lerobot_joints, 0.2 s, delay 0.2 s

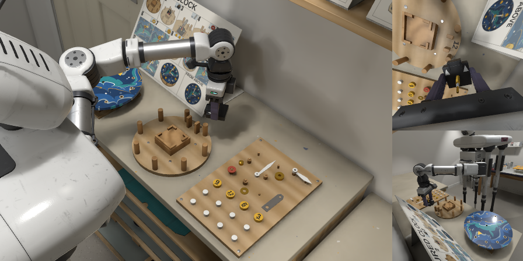R joints -62 104 84 98 75 94 20, 742 100 97, 0 0 -100, 84 54 0, 55. Torso joints 587. Base. Camera 17 -582 1020, 48 51 -72, 74 -67 2
{"j1.pos": -61.8, "j2.pos": 104.1, "j3.pos": 83.9, "j4.pos": 97.7, "j5.pos": 75.1, "j6.pos": 93.8, "j7.pos": 20.1, "grip.pos": 50, "t1.pos": 586.8, "forward.pos": 0.0, "left.pos": 0.0, "turn_left.pos": 0.0}

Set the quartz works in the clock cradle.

{"j1.pos": -72.7, "j2.pos": 100.5, "j3.pos": 77.4, "j4.pos": 109.8, "j5.pos": 75.3, "j6.pos": 97.8, "j7.pos": 62.5, "grip.pos": 40, "t1.pos": 586.8, "forward.pos": 0.0, "left.pos": 0.0, "turn_left.pos": 0.0}
